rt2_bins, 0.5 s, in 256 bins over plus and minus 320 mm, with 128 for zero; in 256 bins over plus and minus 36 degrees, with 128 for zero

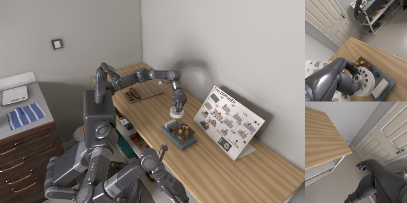R 301 -604 182, 0 0 -100, 70 -72 0, 96, tips 15 -12 123, 21 106 124, 4 106 125, -13 107 122, -28 104 102. L 531 -62 194, -1 0 -100, -5 100 0, 17, tips 14 -30 124, 23 -63 125, 6 -62 125, -10 -43 56, -22 -42 51. Base. Camera 90 -1040 1033, 22 78 -59, 96 -28 -1

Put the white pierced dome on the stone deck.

0 128 128 128 128 128 128 0 128 128 128 128 128 128 128 128 128 128 128 128 128 128 128 133 91 128 128 129 98 248 128 128 128 128 128 128 128 128 128 128 128 128 128 128 128 128 128 128
